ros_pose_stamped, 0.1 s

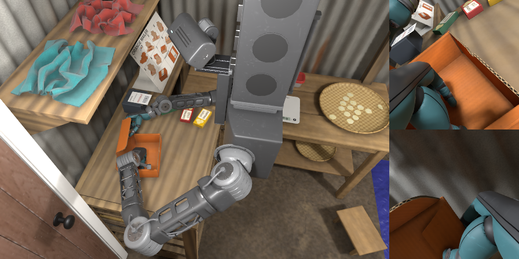R 540 -63 138, 18 92 -35, 98 -18 1, 3, tips 15 31 124, 17 54 125, 7 45 64, -10 42 58. L 453 23 28, 0 -1 -100, -11 99 -1, 20, tips 15 -22 124, 15 -71 125, 7 -43 74, -10 -40 66. Base. Camera 65 652 1216, 12 -59 -80, -98 -19 -2
right_pose: {position: {x: 0.5405, y: -0.0627, z: 0.1385}, orientation: {x: -0.630, y: -0.527, z: -0.442, w: 0.361}}
right_gripper: {position: 0.0033}
right_thumb: {thumb_x: 0.0153, thumb_y: 0.0311, thumb_z: 0.1237}
right_index: {index_x: 0.0167, index_y: 0.0541, index_z: 0.1249}
right_middle: {middle_x: 0.0067, middle_y: 0.0447, middle_z: 0.0641}
right_ring: {ring_x: -0.0100, ring_y: 0.0422, ring_z: 0.0577}
left_pose: {position: {x: 0.4532, y: 0.0230, z: 0.0276}, orientation: {x: -0.057, y: 0.998, z: -0.003, w: 0.002}}
left_gripper: {position: 0.0203}
left_thumb: {thumb_x: 0.0149, thumb_y: -0.0218, thumb_z: 0.1243}
left_index: {index_x: 0.0149, index_y: -0.0709, index_z: 0.1253}
left_middle: {middle_x: 0.0066, middle_y: -0.0434, middle_z: 0.0743}
left_ring: {ring_x: -0.0101, ring_y: -0.0398, ring_z: 0.0664}
base: {forward: 0.0000, left: 0.0000, turn_left: 0.000}

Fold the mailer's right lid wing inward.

right_pose: {position: {x: 0.5375, y: -0.0633, z: 0.1380}, orientation: {x: -0.630, y: -0.527, z: -0.442, w: 0.361}}
right_gripper: {position: 0.0034}
right_thumb: {thumb_x: 0.0153, thumb_y: 0.0301, thumb_z: 0.1231}
right_index: {index_x: 0.0162, index_y: 0.0545, index_z: 0.1243}
right_middle: {middle_x: 0.0067, middle_y: 0.0443, middle_z: 0.0636}
right_ring: {ring_x: -0.0100, ring_y: 0.0417, ring_z: 0.0571}
left_pose: {position: {x: 0.4485, y: 0.0243, z: 0.0153}, orientation: {x: -0.057, y: 0.998, z: -0.002, w: -0.001}}
left_gripper: {position: 0.0178}
left_thumb: {thumb_x: 0.0169, thumb_y: -0.0251, thumb_z: 0.1241}
left_index: {index_x: 0.0142, index_y: -0.0720, index_z: 0.1262}
left_middle: {middle_x: 0.0065, middle_y: -0.0434, middle_z: 0.0743}
left_ring: {ring_x: -0.0101, ring_y: -0.0398, ring_z: 0.0665}
